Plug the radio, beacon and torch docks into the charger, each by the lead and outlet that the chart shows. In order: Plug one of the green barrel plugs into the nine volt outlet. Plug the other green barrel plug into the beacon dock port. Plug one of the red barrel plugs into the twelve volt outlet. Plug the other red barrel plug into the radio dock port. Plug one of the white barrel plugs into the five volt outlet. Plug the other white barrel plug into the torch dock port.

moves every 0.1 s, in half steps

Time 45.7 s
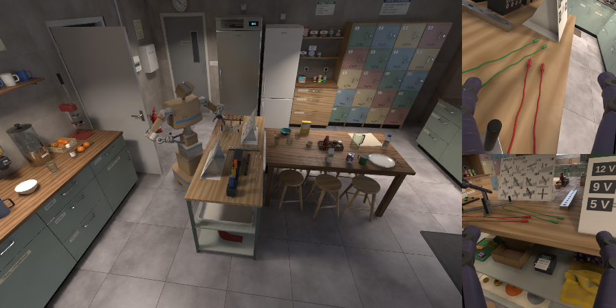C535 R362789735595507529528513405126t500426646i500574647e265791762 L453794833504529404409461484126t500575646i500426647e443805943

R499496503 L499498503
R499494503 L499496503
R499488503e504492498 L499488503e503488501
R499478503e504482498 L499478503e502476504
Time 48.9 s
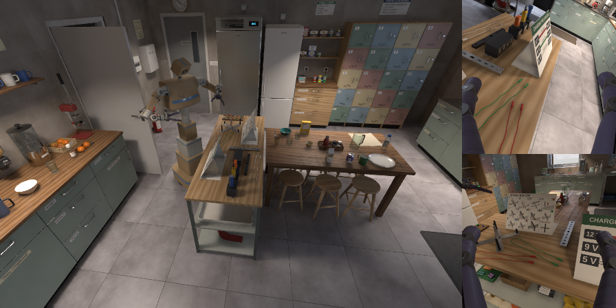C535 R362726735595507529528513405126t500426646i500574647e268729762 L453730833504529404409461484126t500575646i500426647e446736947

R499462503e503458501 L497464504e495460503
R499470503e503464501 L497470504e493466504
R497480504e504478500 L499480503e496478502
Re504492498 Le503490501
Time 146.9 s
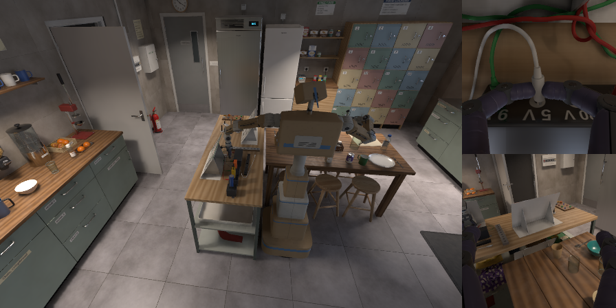C535 R728720709417507555555513582126t500426646i500574647e767723619 L488818686511599498510501599005t500510628i500489629e508713655

L501522496
L503512495t500486491i500524483
hold
hold
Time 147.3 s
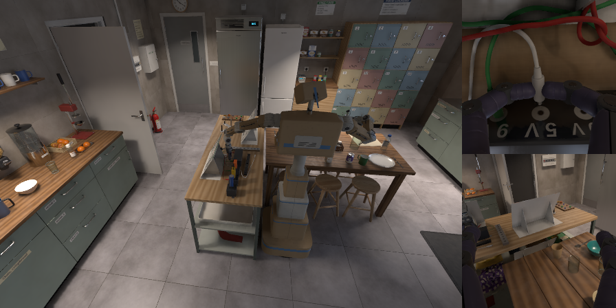C535 R728720709417507555555513582126t500426646i500574647e767723619 L488822686511599498513501599005t500510628i500489629e511716657

hold
hold
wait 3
L503496497
hold
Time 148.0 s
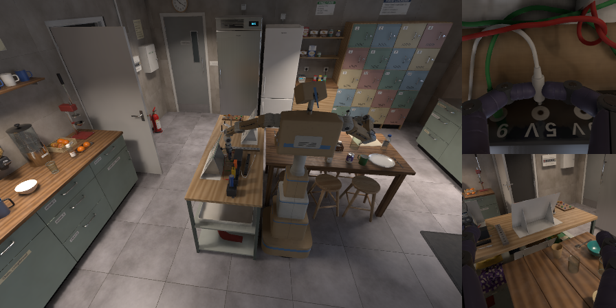C535 R728720709417507555555513582126t500426646i500574647e767723619 L488822686511599498513501599005t500510628i500489629e511716657

hold
hold
L502496498
L509496498
L513496497502502502500
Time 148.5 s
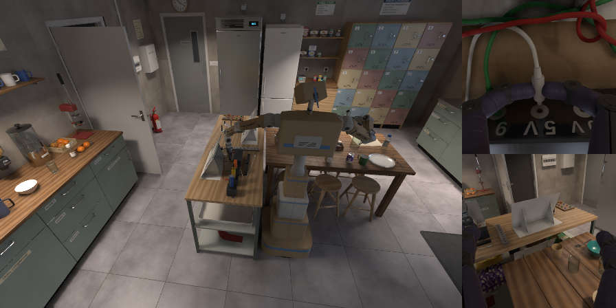C535 R728720709417507555555513582126t500426646i500574647e767723619 L489822686511599498513500599005t500510628i500489629e510716656

L513496497
L511496496
L511496496
L511496496
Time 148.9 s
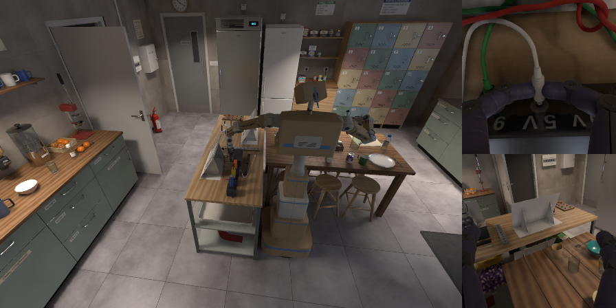C535 R728720709417507555555513582126t500426646i500574647e767723619 L491822686510600498514500599005t500510628i500489629e508714654

L511498496
L509498498
L511498498
L511496496
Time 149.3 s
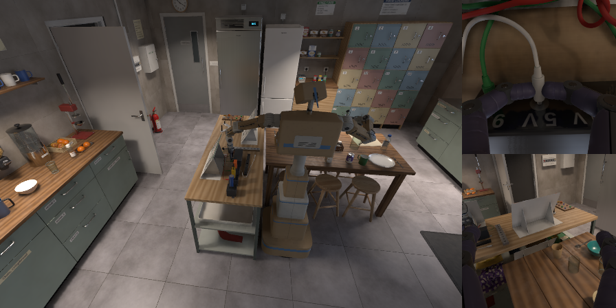C535 R727720709417507555555513582126t500426646i500574647e767723619 L492822686510600498514500599004t500510628i500489629e507713653

L511496496
L513498497
L515498497
L517498498
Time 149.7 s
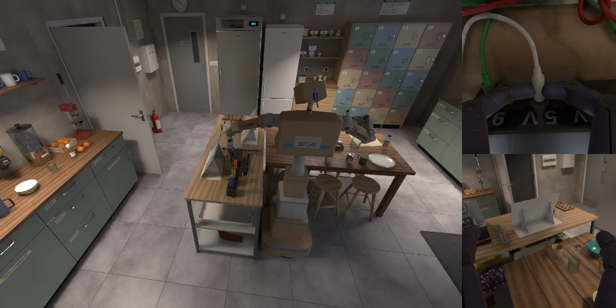C535 R727720709417507555555513582126t500426646i500574647e767723619 L493822686510600499513500599004t500510628i500489629e506713652

L519498496
L521498496
L523498497
L526498495
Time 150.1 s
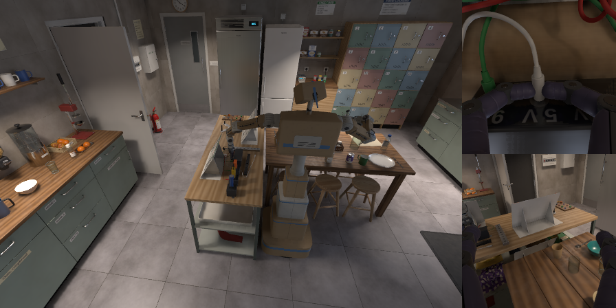C535 R727720709417507555555513582126t500426646i500574647e767722619 L494822685510600499513500599005t500510628i500489629e506712651

L528498496
L524498495
L528498496
L502496498500500500500
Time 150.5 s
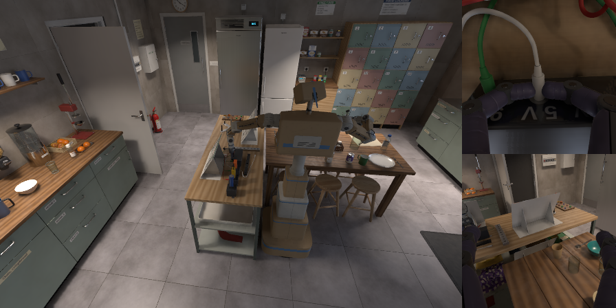C535 R727719710417507555555513582126t500426646i500574647e767722619 L494822685509600499513500599004t500511628i500489629e505712650

hold
L505496497
hold
hold
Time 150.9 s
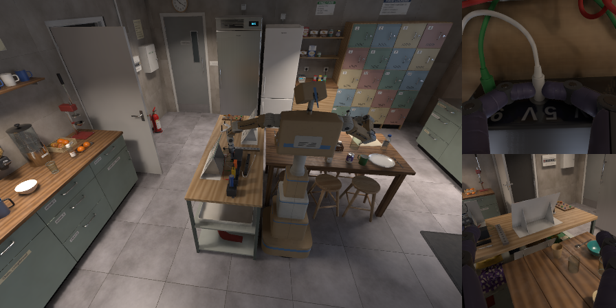C535 R728720709417507555555513582126t500426646i500574647e767722619 L494821685509600499513500599004t500511629i500489630e506712651

hold
L502498498500502498500
L498500500
L498498500500500500500
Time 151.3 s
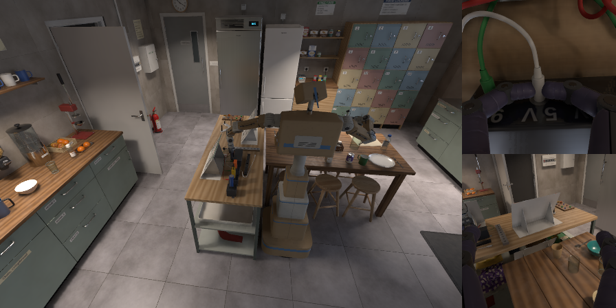C535 R728720709417507555555513582126t500426646i500574647e767723619 L494822685510599499514500599004t500510628i500489629e506713652

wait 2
Lt500489493i500519488
Lt500496498i500507497
Lt500501500i500499500
Lt500503500i500497500
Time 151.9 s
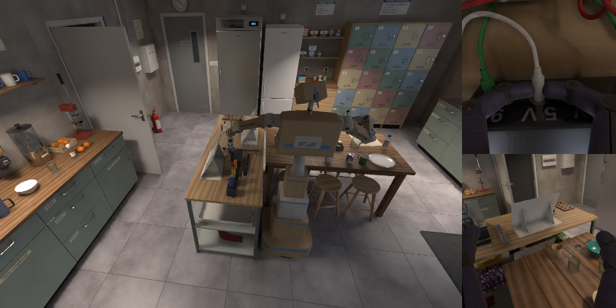C535 R728720709417507555555513582126t500426646i500574647e767723619 L494821686510600499514500599007t500511629i500488630e506713652

Lt500503500
hold
hold
hold
hold
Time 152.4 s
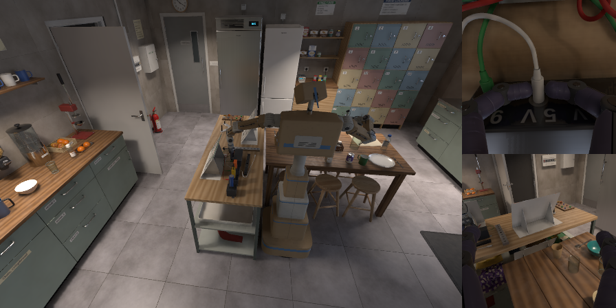C535 R728720709417507555555513582126t500426646i500574647e767723619 L494822686510600499514500599012t500514629i500486630e506713652

L500492498
L498484498
L498470500500496500500
L501458504500492500500t500501500i500499500
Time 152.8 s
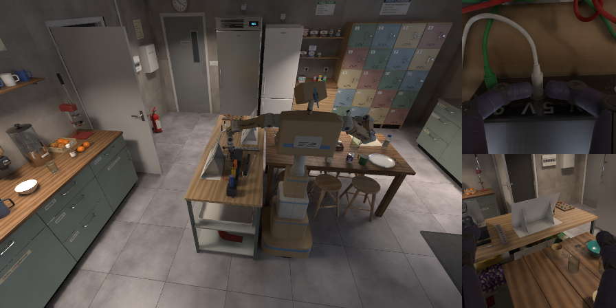C535 R728720709417507555555513582126t500426646i500574647e767723619 L493818686509600499512500599012t500514629i500486630e505711651

L512444511500482502500
L525436518498470502500t500501501
L546438524498458502500t500501501i500499501
L567446529500448502500
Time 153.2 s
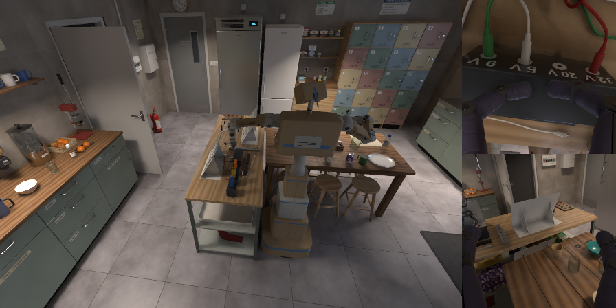C535 R728720709417507555555513582126t500426646i500574647e767723619 L500806691508600500488501599014t500516630i500485630e501703648

L585464531500442502500
L598480531500438500500
L608498532500436500500
L611512528498432498500
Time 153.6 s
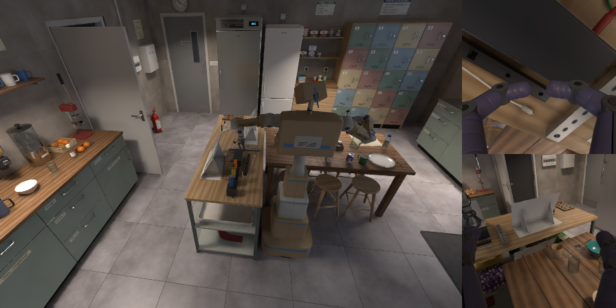C535 R728720709417507555555513582126t500426646i500574647e767723619 L520803698506600503447500585015t500516630i500485631e502705650

L611524526500428498500
L607530525502426498500
L602536522505430497500
L592536520505436497500
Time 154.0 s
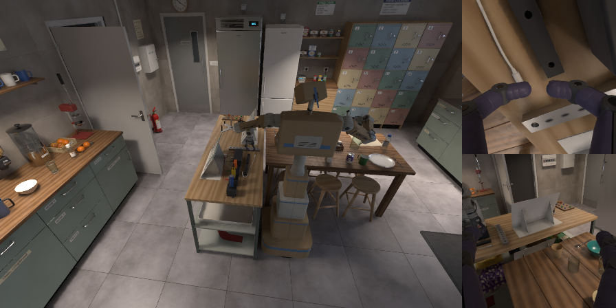C535 R728720709417507555555513582126t500426646i500574647e767723619 L539809703505600507416500554015t500516630i500485631e510716657

L574534516504450499500
L555528512504464499500
L535520508504478499500
L518512504
